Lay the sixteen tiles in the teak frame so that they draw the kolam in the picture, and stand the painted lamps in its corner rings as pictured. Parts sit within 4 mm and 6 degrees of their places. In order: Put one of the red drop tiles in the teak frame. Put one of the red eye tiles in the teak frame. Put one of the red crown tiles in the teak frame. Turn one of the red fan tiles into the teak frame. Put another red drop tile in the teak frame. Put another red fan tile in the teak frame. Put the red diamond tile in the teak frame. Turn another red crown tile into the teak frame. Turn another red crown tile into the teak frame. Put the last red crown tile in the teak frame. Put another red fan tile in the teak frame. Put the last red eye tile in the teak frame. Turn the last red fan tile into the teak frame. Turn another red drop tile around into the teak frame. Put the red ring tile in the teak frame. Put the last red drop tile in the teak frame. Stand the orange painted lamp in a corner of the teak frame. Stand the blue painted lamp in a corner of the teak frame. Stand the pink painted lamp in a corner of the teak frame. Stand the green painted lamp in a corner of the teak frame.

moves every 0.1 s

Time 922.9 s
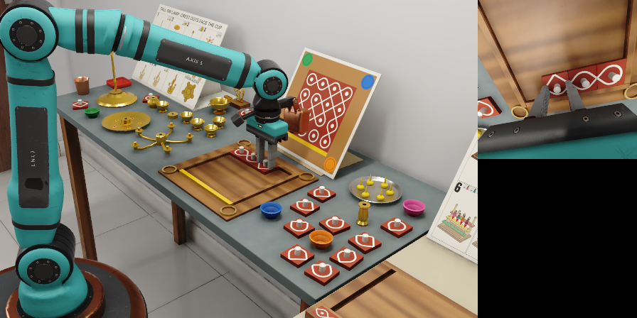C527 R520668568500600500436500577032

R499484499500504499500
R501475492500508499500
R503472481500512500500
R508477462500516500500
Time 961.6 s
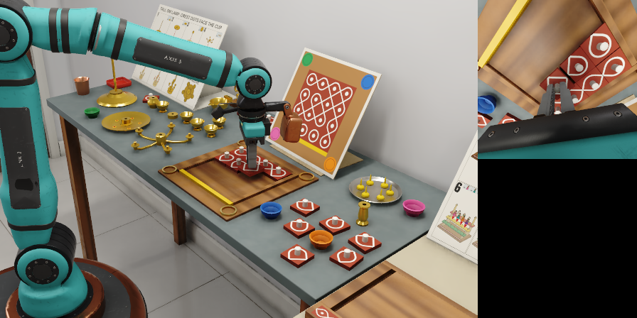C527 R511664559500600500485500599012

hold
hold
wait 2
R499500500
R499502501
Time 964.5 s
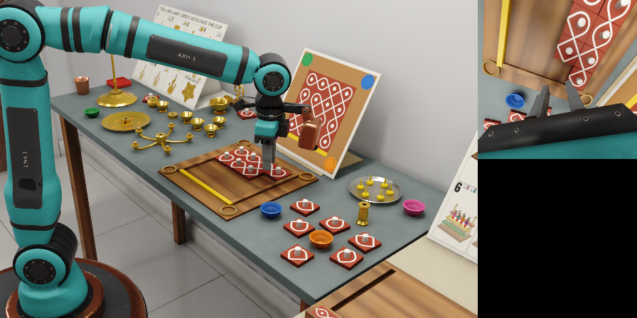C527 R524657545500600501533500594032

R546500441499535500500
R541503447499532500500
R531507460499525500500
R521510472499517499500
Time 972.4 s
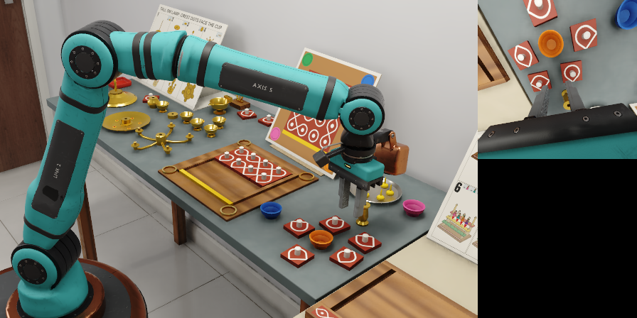C527 R565658495499600501442499581032

R524507469
R515510480
R507510490
R502508497
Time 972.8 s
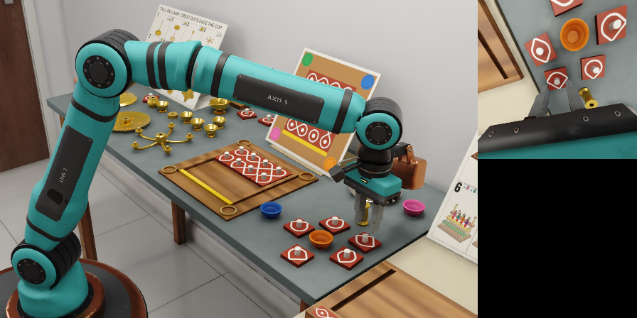C527 R571662488500600500443500582032

R500504500500500500500
R499503501
hold
hold
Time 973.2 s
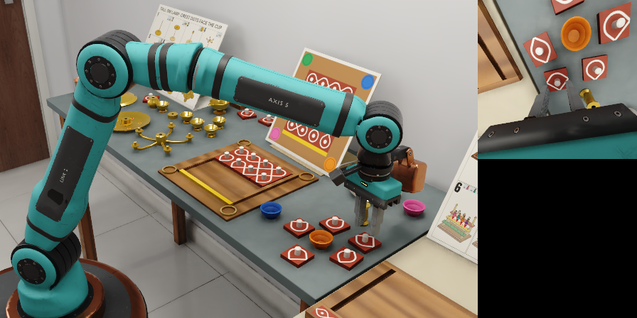C527 R571663488500600500443500582032

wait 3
R499502500
R499506500
R499511500
R498514500
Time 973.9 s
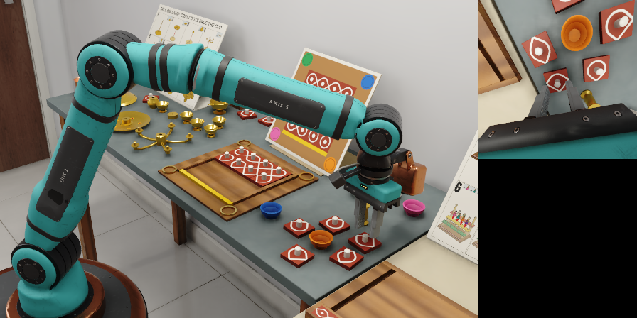C527 R571665488500600500443500582032

R498513500
R498509500
hold
R499500501
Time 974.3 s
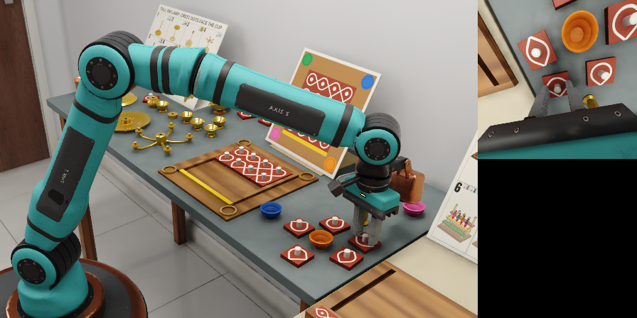C527 R571669488500600500443500582032

R499499501
R499499501500500500468
hold
hold
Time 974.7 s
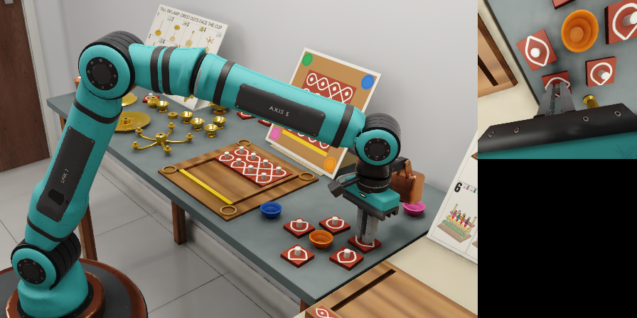C527 R571670488500600500443500582012

hold
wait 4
R497491500
R493482501
R485471506500502499500
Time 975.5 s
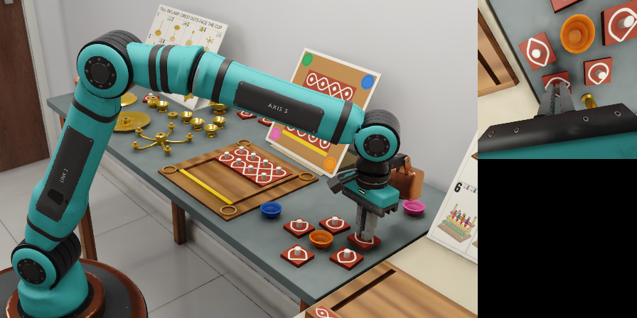C527 R570666488500600500443500582011

R474466514500506499500
R460470528500512500500
R449479541500518500500
R442489550500524500500
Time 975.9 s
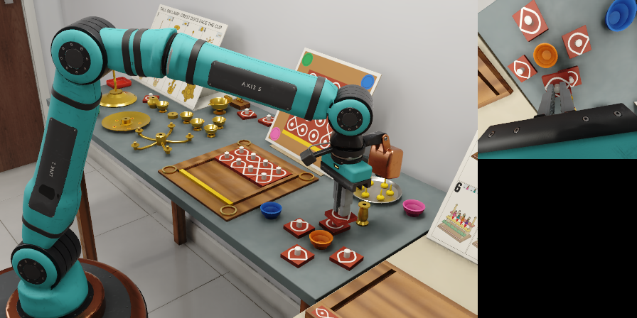C527 R556658498500600500456500590011

R440495554500530500500
R441498555501535501500
R442499556501537501500
R443498557501538500500
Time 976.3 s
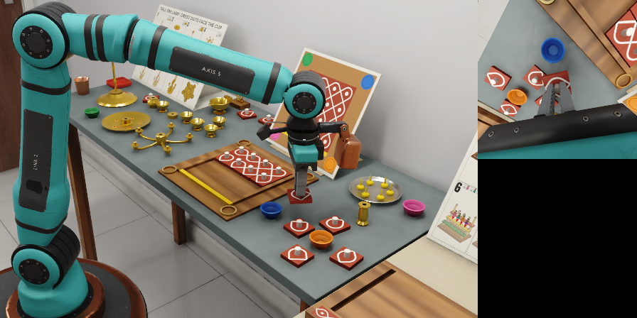C527 R535657517500600500497500600011

R443498558500538500500
R444498559500538500500
R444499559500538500500
R445499560501537500500
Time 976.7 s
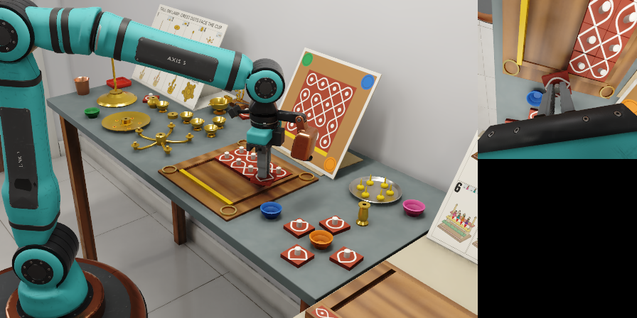C527 R515657538501600499542500591011

R445498560501536500500
R445498559501531501500
R446499559501525501500
R449502555501517501500
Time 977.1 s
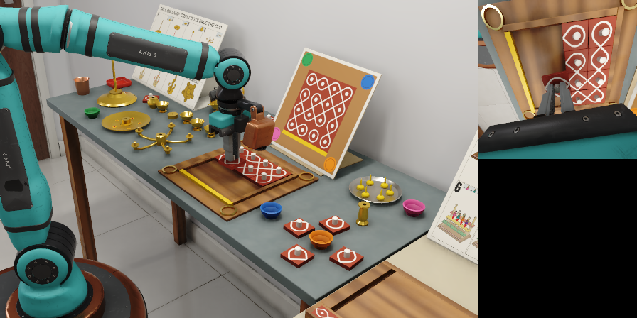C527 R496657558500600499572500569011

R455505549501511500500
R467509536501506500500
R478513524
R489514512
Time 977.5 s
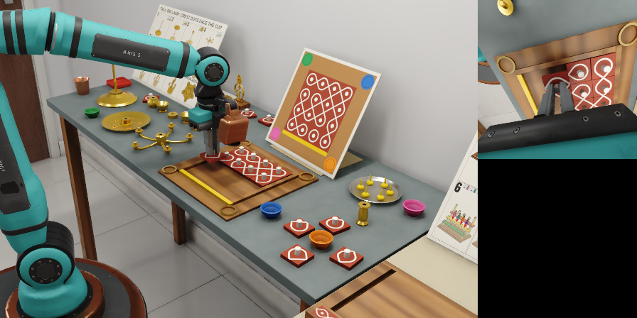C527 R485661570501600500577500563011

R496511505
R499506501
R500503500
R499501500
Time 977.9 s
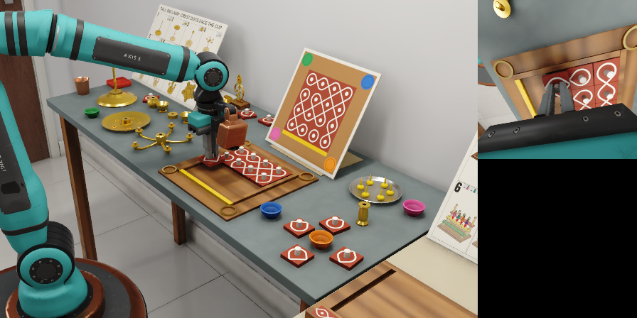C527 R484664571500600500577500564011

hold
hold
hold
R499500499
R499502499
